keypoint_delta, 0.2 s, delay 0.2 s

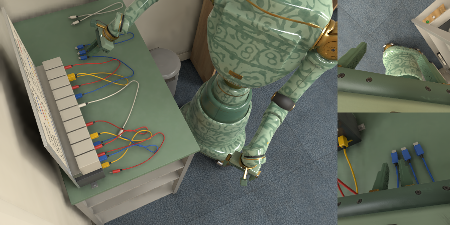R -259 1152 859, -69 70 -18, -25 1 97, 22. L 386 1251 358, 0 100 0, -87 0 50, 110. Base. Camera 2041, 7 89 44, 100 -8 0

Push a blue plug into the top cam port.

R496504497499500502500500503 L500500500 B500500500
